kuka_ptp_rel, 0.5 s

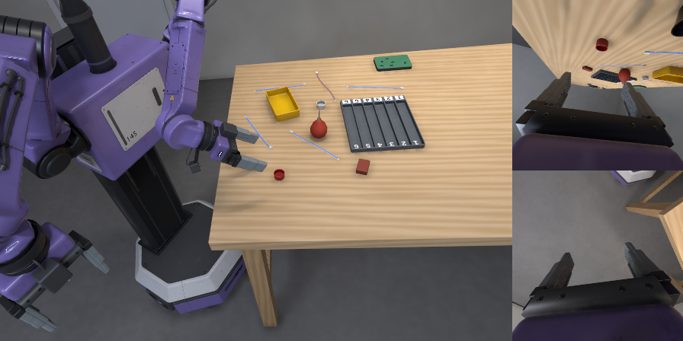R joints 159 -14 -45 95 54 -95 -17, 438 -423 233, 0 0 -100, 0 100 0, 94. L joints 146 -6 54 111 -48 -99 168, 455 56 115, 58 55 -60, -69 73 0, 93. Torso joints 654. Base. Camera 842 -420 719, -43 52 -74, 84 53 -12

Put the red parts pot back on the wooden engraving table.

L: PTP_REL {A1 1.46, A2 -0.19, A3 1.39, A4 -0.41, A5 2.31, A6 -1.27, A7 -0.28}
